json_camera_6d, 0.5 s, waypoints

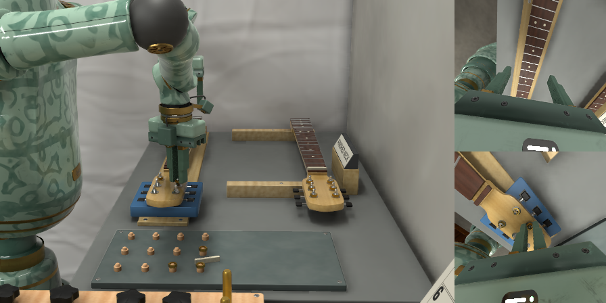R -101 51 1248, 1 96 29, 87 13 -47, 12. L -114 -119 1532, 1 96 29, 100 0 -3, 75. Base. Camera 469, -1 -96 -29
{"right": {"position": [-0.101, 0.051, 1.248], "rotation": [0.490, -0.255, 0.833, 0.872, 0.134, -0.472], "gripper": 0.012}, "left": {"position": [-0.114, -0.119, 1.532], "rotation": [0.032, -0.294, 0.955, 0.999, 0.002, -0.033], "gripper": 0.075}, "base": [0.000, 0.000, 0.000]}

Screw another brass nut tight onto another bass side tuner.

{"right": {"position": [-0.101, 0.055, 1.249], "rotation": [0.962, -0.089, 0.259, 0.274, 0.269, -0.923], "gripper": 0.000}, "left": {"position": [-0.114, -0.119, 1.531], "rotation": [0.032, -0.294, 0.955, 0.999, 0.002, -0.033], "gripper": 0.075}, "base": [0.000, 0.000, 0.000]}
